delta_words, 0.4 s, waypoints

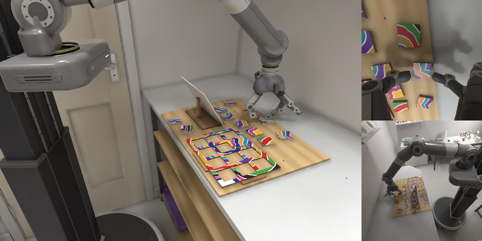R 320 472 875, 4 100 1, 99 -4 15, 47, tips 0 -37 158, 30 122 159, 0 34 160, -30 122 159. Base. Camera 1369, -2 48 88, 100 4 0

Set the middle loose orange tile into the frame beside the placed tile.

R right 1 down 19 near 2 tipaway 0 close 7t500504500i500503497m500497500r500503497 B500500500
